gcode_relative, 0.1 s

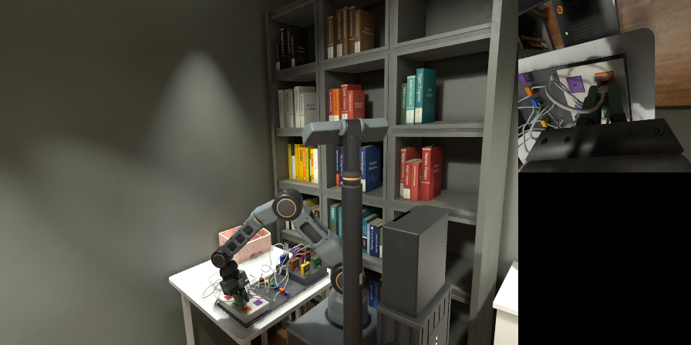R 377 225 75, -34 -16 -93, 1 98 -18, 15. Base. Camera -460 831 762, 74 -65 -18, -67 -74 -6

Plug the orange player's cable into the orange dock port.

G91 G1 X-1.7 Y0.3 Z0.0 A0.0 B0.0 C0.0 S5.5
